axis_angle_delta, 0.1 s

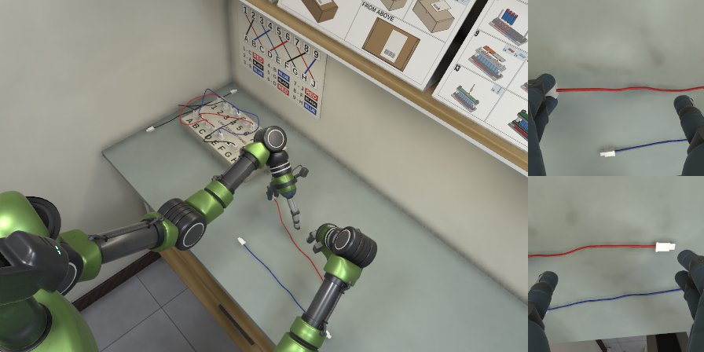R 657 15 94, 4 13 -99, -24 -96 -14, 123, tips 0 -71 146, 12 69 146, -12 69 147. L 713 226 63, -1 -9 -100, -20 -98 9, 122, tips 0 71 146, 12 -69 147, -12 -69 147. Base. Camera 102 -383 1218, 43 49 -76, 75 -66 0

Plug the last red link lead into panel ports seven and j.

right position: 0.0 0.0 0.0; gripper: 12.3; thumb: 0.0 0.1 0.0; index: 0.0 -0.1 0.0; middle: 0.0 -0.1 0.0
left position: 0.0 0.0 0.0; gripper: 12.3; index: 0.0 -0.1 -0.1; middle: 0.0 0.0 0.0
base: 0.0 0.0 0.0
